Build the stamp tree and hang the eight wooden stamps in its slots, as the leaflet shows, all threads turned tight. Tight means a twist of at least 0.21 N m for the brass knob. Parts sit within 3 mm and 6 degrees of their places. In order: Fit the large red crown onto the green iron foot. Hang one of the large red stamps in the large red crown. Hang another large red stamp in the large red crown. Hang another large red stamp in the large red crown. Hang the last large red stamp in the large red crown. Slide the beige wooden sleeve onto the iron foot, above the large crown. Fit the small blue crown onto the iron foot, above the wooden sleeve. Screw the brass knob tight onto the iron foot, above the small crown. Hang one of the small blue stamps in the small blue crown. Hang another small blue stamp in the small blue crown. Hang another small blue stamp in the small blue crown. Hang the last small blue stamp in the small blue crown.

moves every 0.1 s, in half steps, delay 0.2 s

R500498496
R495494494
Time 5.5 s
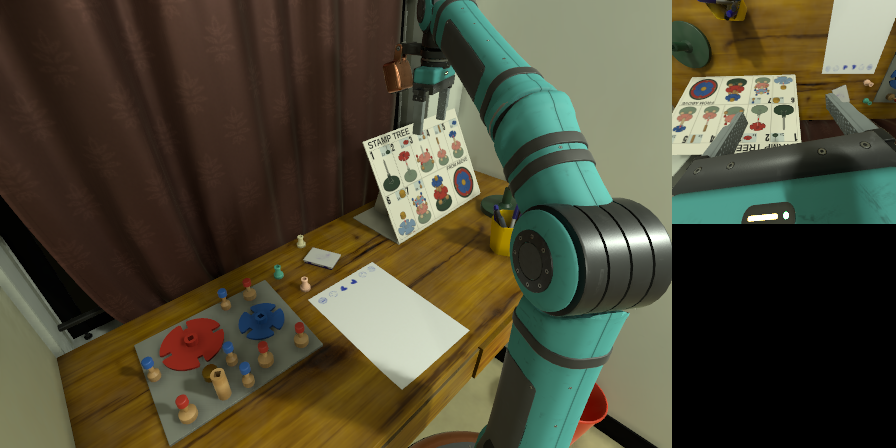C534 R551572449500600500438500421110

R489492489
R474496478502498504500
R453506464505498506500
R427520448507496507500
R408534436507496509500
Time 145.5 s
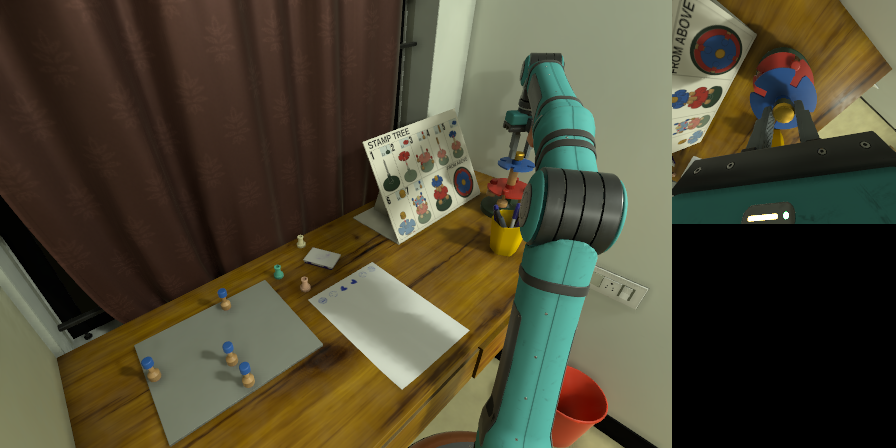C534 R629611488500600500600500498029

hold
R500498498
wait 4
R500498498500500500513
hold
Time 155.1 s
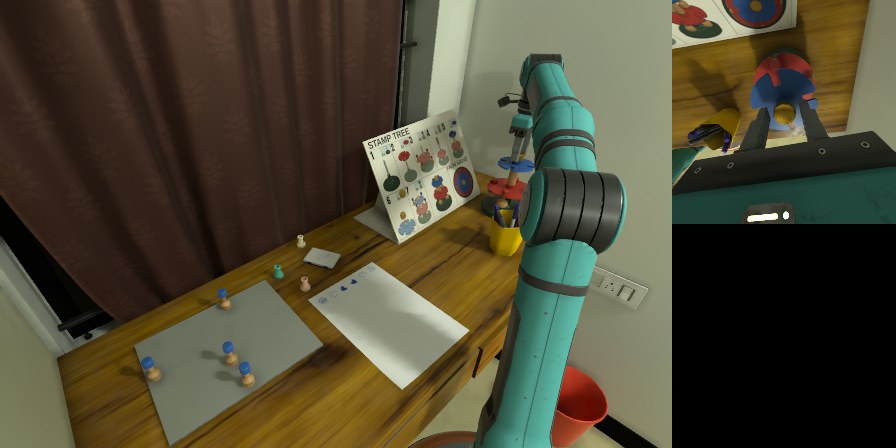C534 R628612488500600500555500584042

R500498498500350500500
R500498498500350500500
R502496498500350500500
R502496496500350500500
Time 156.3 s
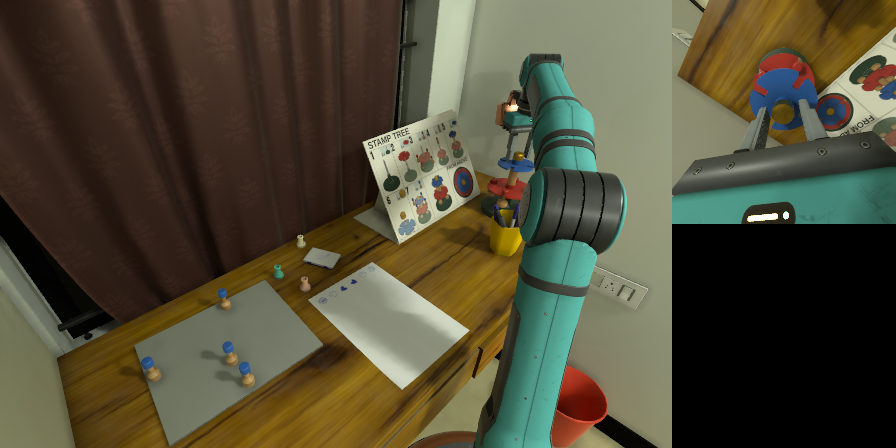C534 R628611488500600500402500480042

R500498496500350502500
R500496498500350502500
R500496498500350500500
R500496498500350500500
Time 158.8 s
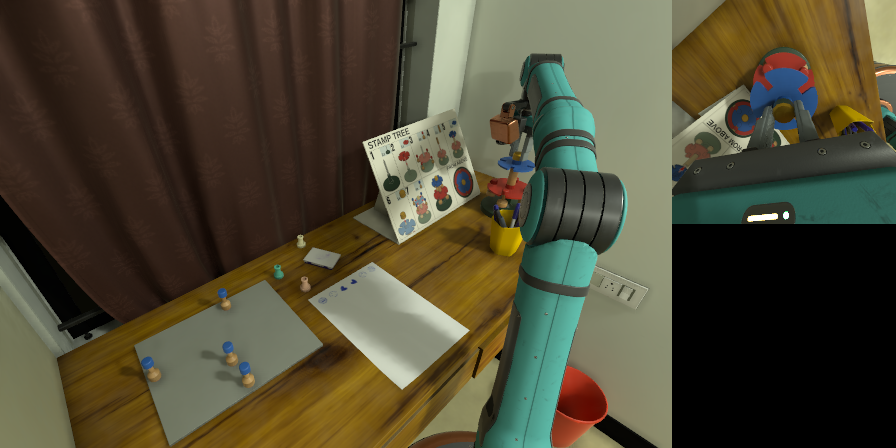C534 R628611488500600500530500405028

R502498496500650500500
R500498496500650500500
R499498494500650500500
R499498494500650500500
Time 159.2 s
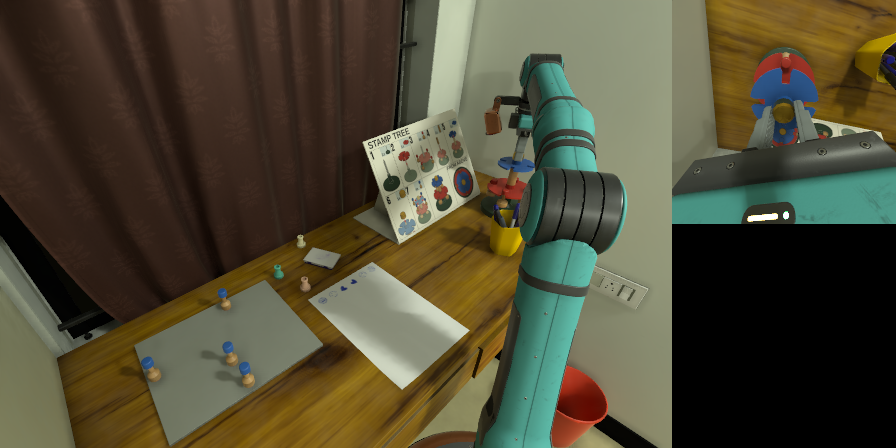C534 R628612488500600500451500413028

R499498494500648500500
R499498494500648500500
R499498494500650500500
R499498494500650500500
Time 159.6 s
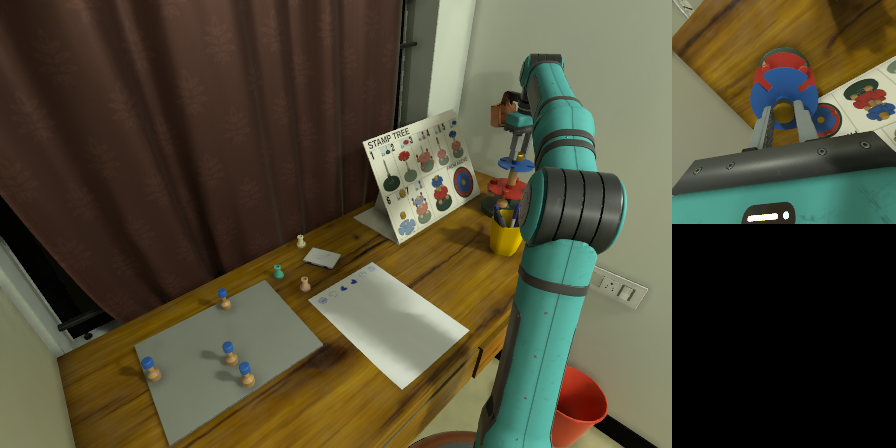C534 R628612488500600500401500485028

R499498494500650500500
R497498494500650500500
R497498494500650500500
R497498494500650502500
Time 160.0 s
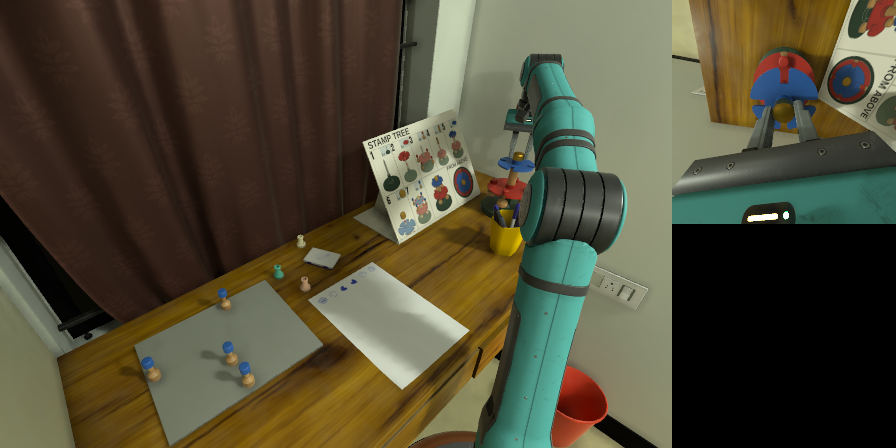C534 R629612488500600500415500553028

R497498494500650502500
R497498494500650502500
R498498496500650502500
R498498496500648500500
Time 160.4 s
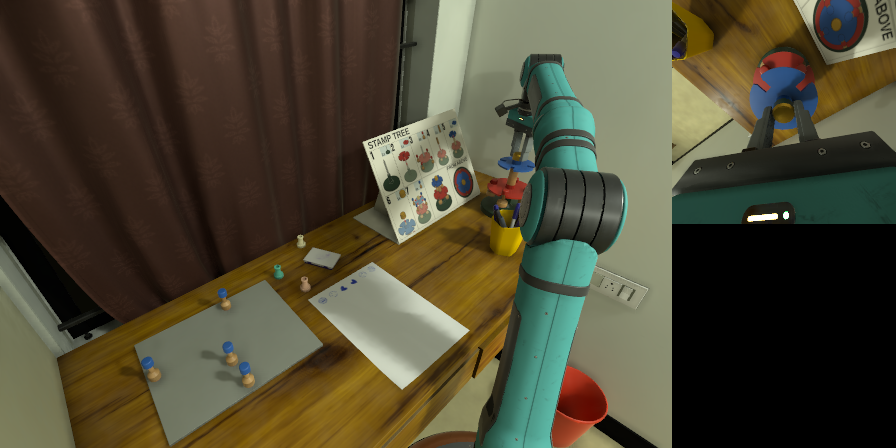C534 R629612488500600500481500598028

R498498496500648500500
R498498496500650500500
R498498496500650500500
R498498496500650500500
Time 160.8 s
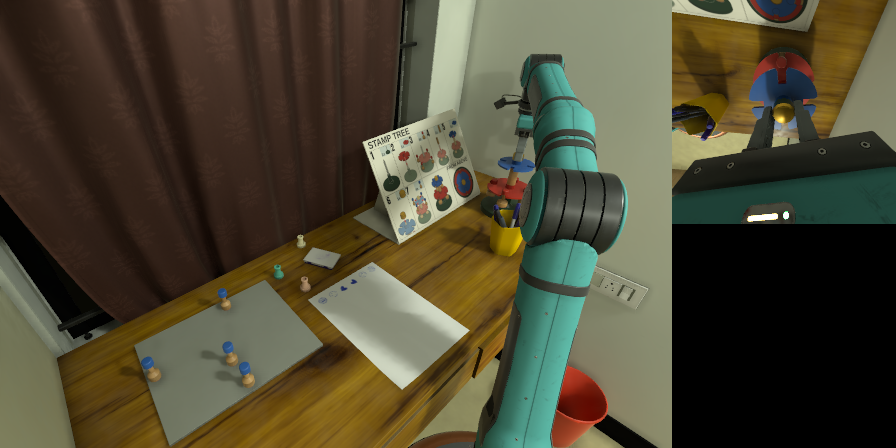C534 R629612488500600500558500581028

R498498498502628500500
R498498498502586500500
hold
R498498498500518500500
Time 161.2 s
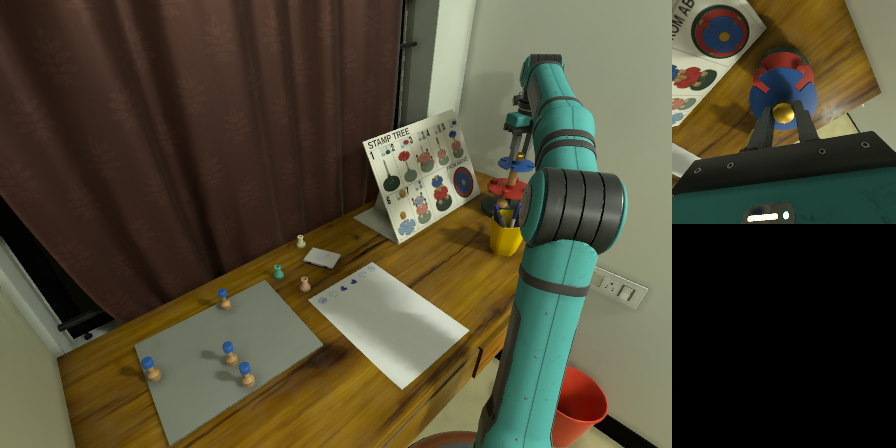C534 R629612488500600500599500515028

hold
hold
hold
hold
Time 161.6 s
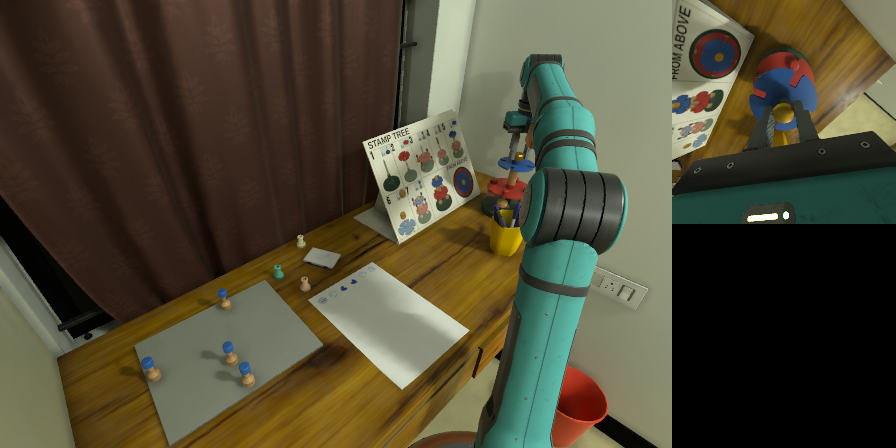C534 R629612488500600500600500495028

R500498498500500500500
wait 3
R500498498500498500514
hold
hold
R502496496
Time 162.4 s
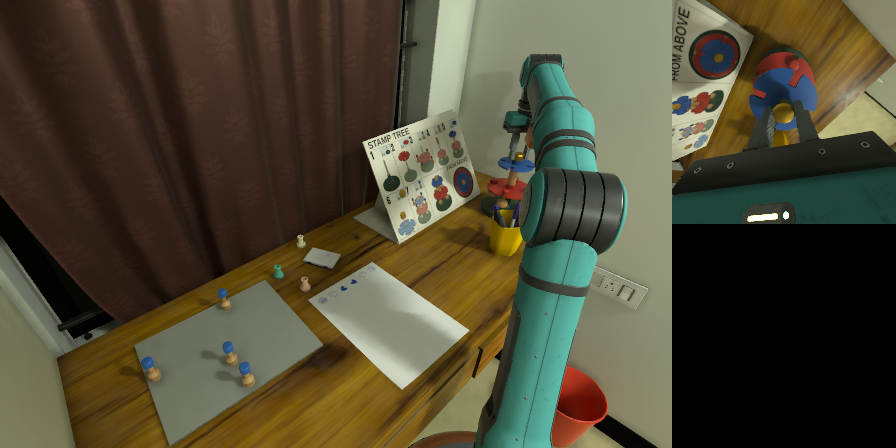C534 R629612488500600499600500495029

R502496496502486500500
R500496496502448500500
R498496496502406500500
R498496498500376500500
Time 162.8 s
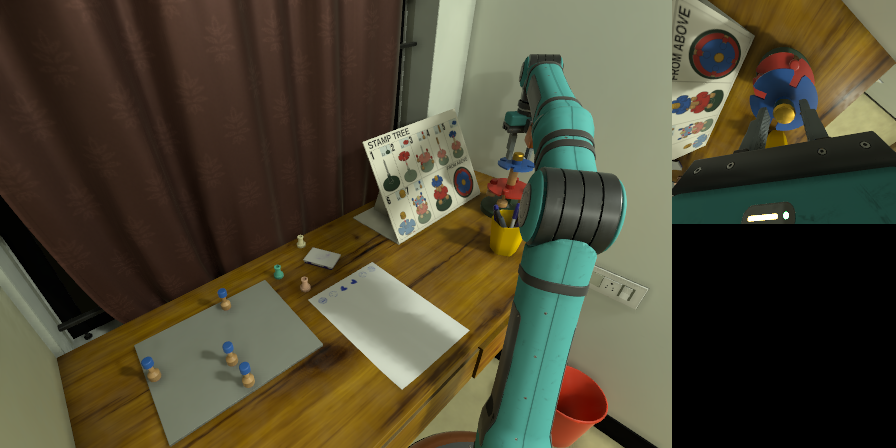C534 R628612488500600500600500499042

R500498498500360500500
R500498498500354500500
R502498496500350500500
R500496496500350500500
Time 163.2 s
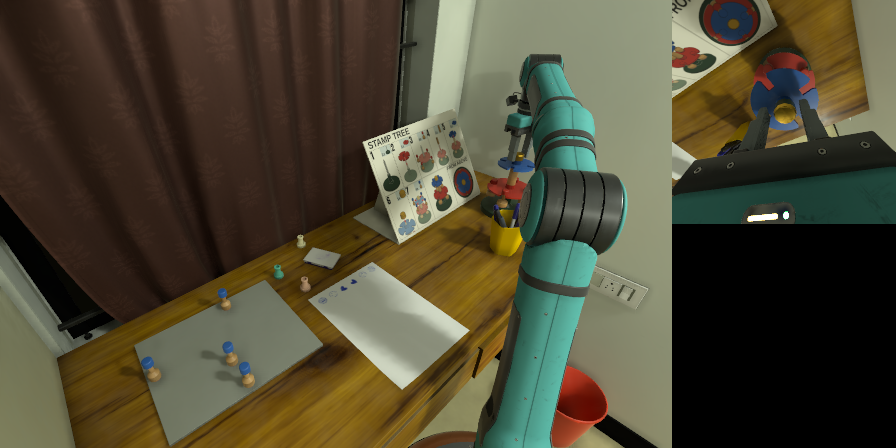C534 R628612488500600500581500559042

R500496496500350500500
R500496498500350500500
R502498498500350500500
R502498498502350500500
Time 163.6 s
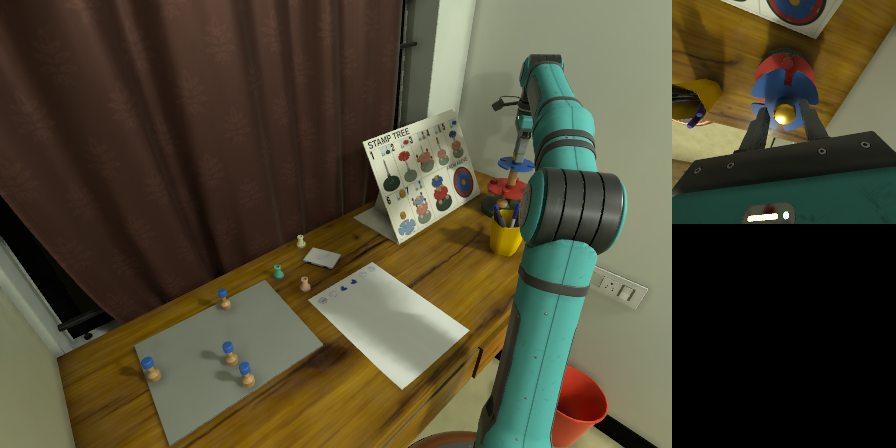C534 R628612488500600500512500599042

R502498496502352500500
R500496496502352500500
R500496496500352500500
R500496498500350500500
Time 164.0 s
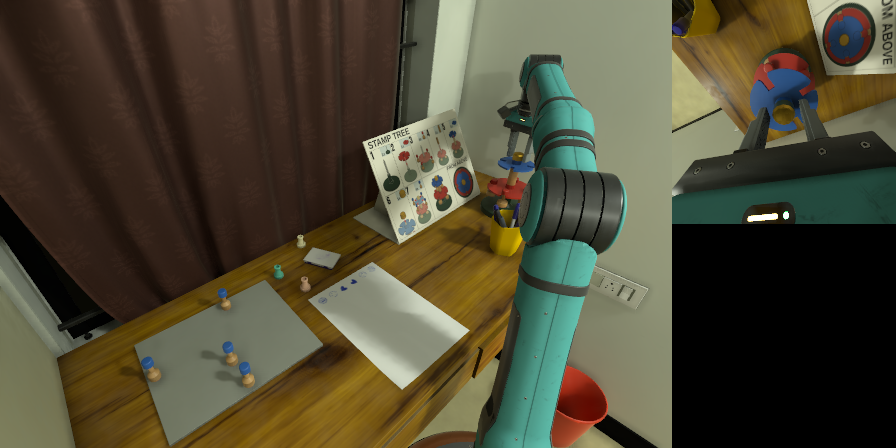C534 R628612488500600500444500583042

R500498498500350500500
R502496498500350500500
R502496496500350500500
R502496496500350500500
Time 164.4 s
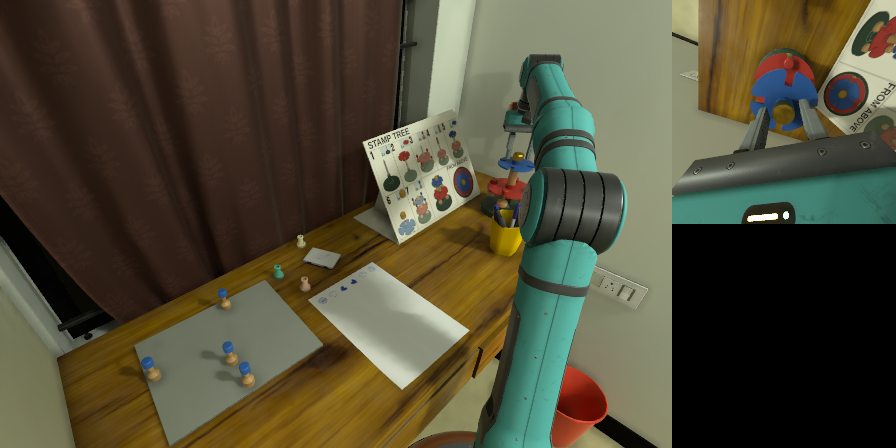C534 R628612488500600500401500516042

R500498496500350500500
R500498498500350500500
R500498498500350500500
R500496498500350500500
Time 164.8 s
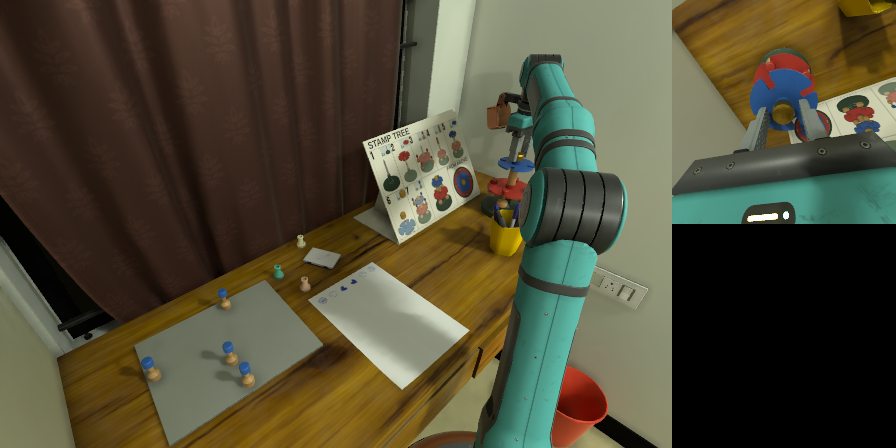C534 R628612488500600500420500439042

R502496496498352500500
R502496496498352500500
R502498498500350500500
R500498498500350500500
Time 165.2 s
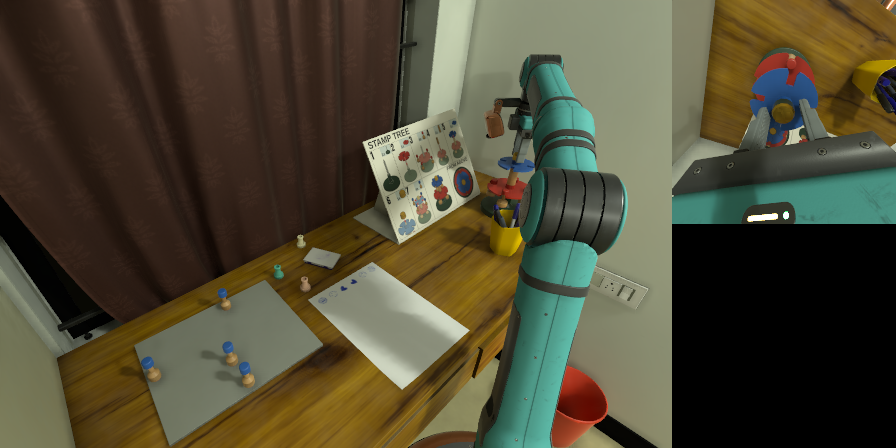C534 R628612488500600500490500401042

R500498498500360500500
R500496496500400500500
hold
hold
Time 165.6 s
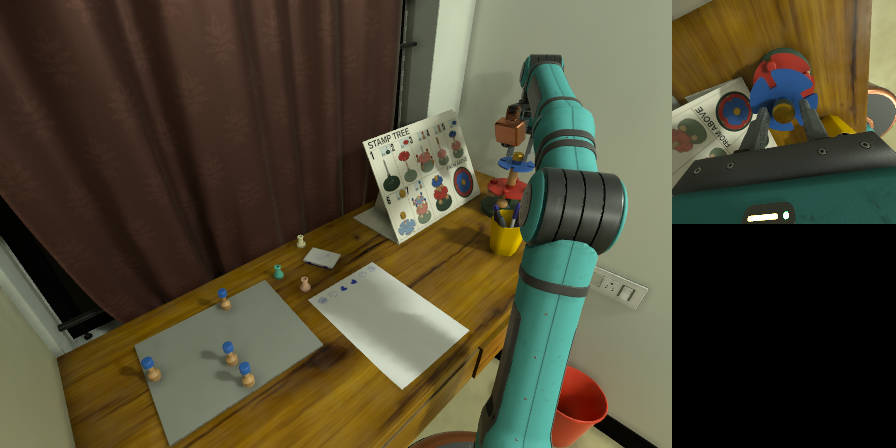C534 R628612488500600500564500424042

hold
R500498498500498500500
R500498498500500500460
R500498498500500500460
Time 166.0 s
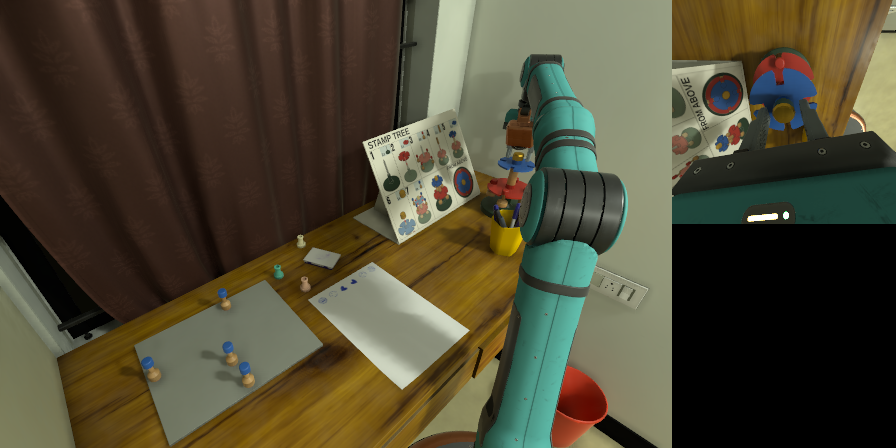C534 R628612488500600500581500441042

R500496496500500500460
hold
R500496498500510500500
R500496498500546500500
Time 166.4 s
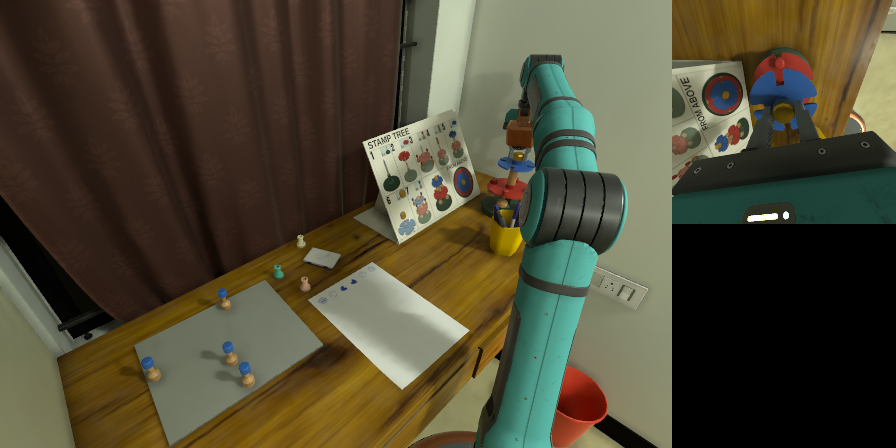C534 R628612488500600500581500441029

R500496498500586500500
R500496498500616500500
R500496496500630500500
R500496496500634500500
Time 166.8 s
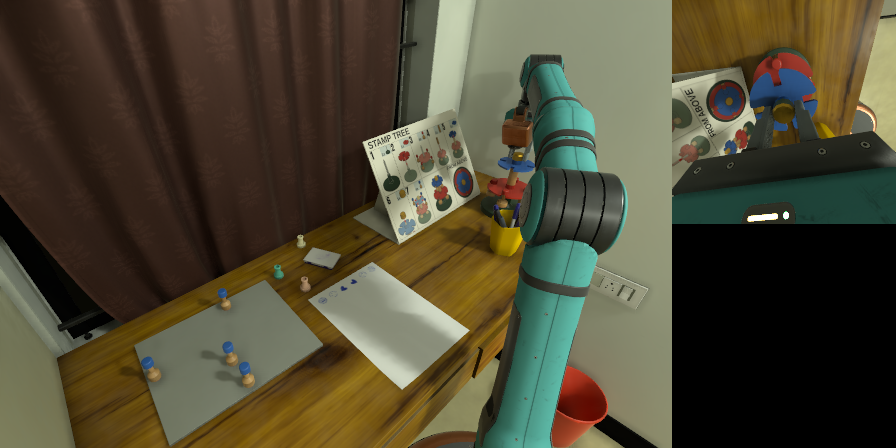C534 R628612488500600500569500427029

R500496496500636500500
R500496496500636500500
R500496496500638500500
R500496496500638500500
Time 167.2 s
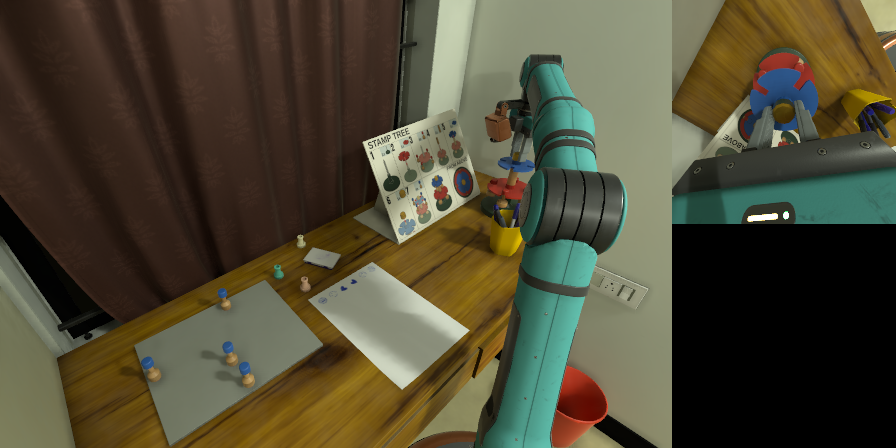C534 R628612488500600500504500400029

R500496496500632500500
R500496496500606500500
R499496494500576500500
R499496494500554500500
